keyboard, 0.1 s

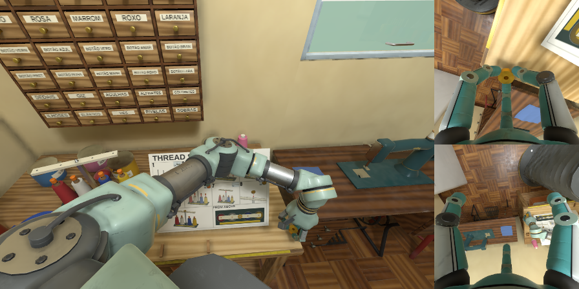R 453 131 -20, 0 100 0, -82 0 57, 142, tips 0 -82 147, 71 41 147, -71 41 147. L 266 642 292, 0 100 0, -86 0 51, 24, tips 0 19 146, 17 -10 146, -18 -11 147. Base. Camera 1535, 0 65 76, 100 0 0

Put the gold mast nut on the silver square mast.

L> a2 r23 x15
